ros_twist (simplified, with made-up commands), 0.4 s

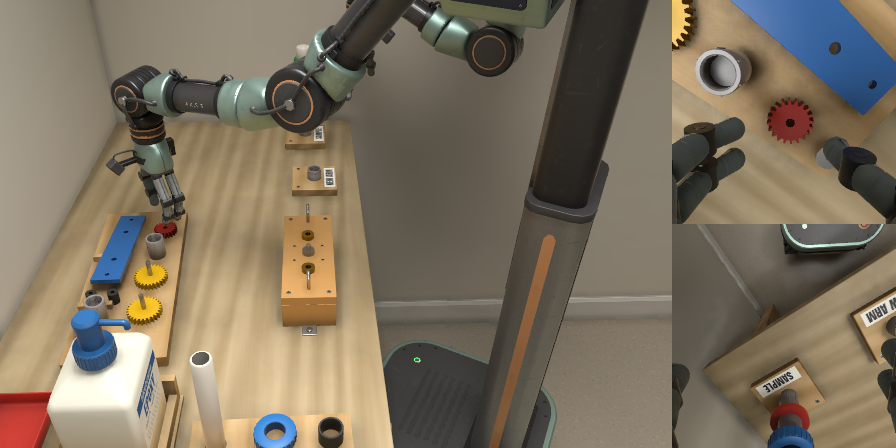R 396 -212 187, 0 0 -100, 0 100 0, 126, tips 0 -75 146, 12 74 147, -12 74 147. L 565 285 86, -1 0 -100, 92 -39 -1, 53, tips 0 36 146, 12 -35 147, -12 -35 146. Base. Camera -159 992 751, 36 -72 -59, -89 -46 1

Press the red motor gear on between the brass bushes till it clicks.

right_twist: {linear: {x: -0.001, y: 0.000, z: 0.000}, angular: {x: 0.00, y: 0.00, z: 0.00}}
right_gripper: {position: 0.126}
right_thumb: {thumb_x: 0.000, thumb_y: 0.000, thumb_z: 0.000}
right_index: {index_x: 0.000, index_y: 0.000, index_z: 0.000}
right_middle: {middle_x: 0.000, middle_y: 0.000, middle_z: 0.000}
left_twist: {linear: {x: 0.008, y: -0.005, z: 0.000}, angular: {x: -0.01, y: -0.01, z: 0.05}}
left_gripper: {position: 0.039}
left_thumb: {thumb_x: 0.000, thumb_y: -0.010, thumb_z: 0.000}
left_index: {index_x: 0.000, index_y: 0.008, index_z: 0.000}
left_middle: {middle_x: 0.000, middle_y: 0.008, middle_z: 0.001}
cmd_vel: {linear: {x: 0.000, y: 0.000}, angular: {z: 0.000}}
